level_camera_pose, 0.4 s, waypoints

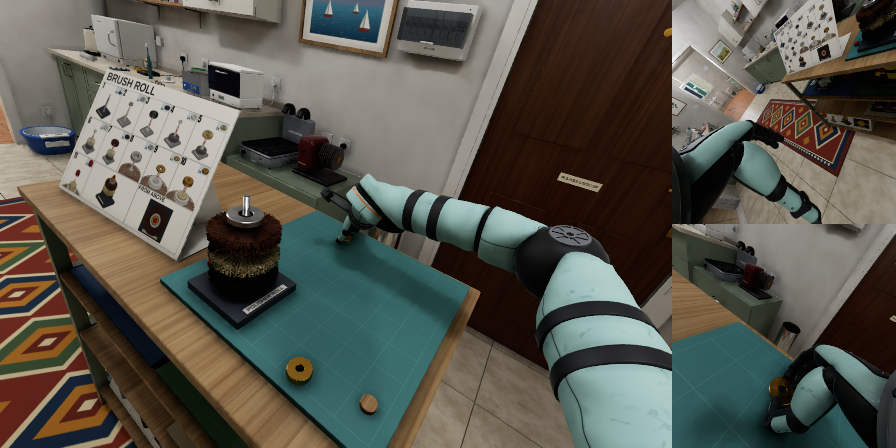R 83 370 615, -30 94 17, 47 0 88, 16, tips 14 19 91, 14 59 91, 5 36 62. L -367 140 -109, 0 100 0, 53 0 -85, 81, tips 13 10 103, 18 -89 104, 3 -90 105. Base. Head -33 14. Camera 1240, 8 48 87, 99 -17 0
R521592404470594517547500588016t500500500i500500500m500500500 L408535223500600500553500415081t500500500i500500500m500500500 B500500500 E500500

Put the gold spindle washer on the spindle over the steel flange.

R521591404470594517547500588001t500503499i501493498m500500495
